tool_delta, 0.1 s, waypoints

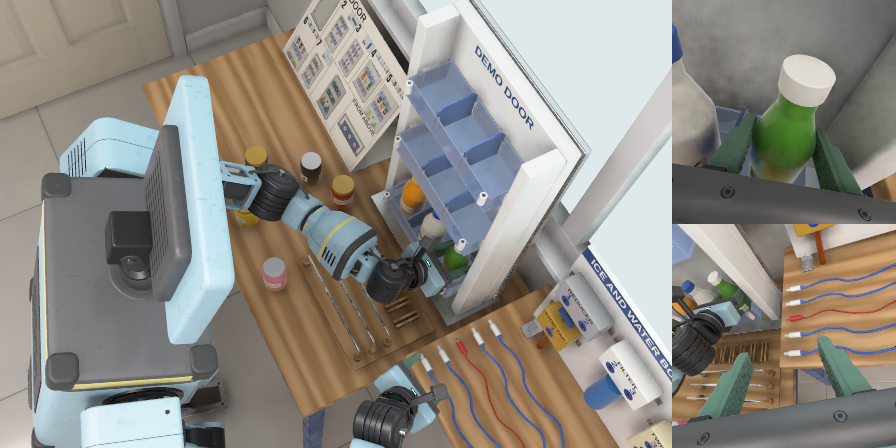R 218 1405 368, 49 66 57, 61 21 -76, 65. L 322 1558 671, 80 41 43, 48 0 -88, 54. Base. Camera 1712, 3 90 43, 100 -4 0

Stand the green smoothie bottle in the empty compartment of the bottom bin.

R500499500499500499500 L500500500500500500510 B500500500
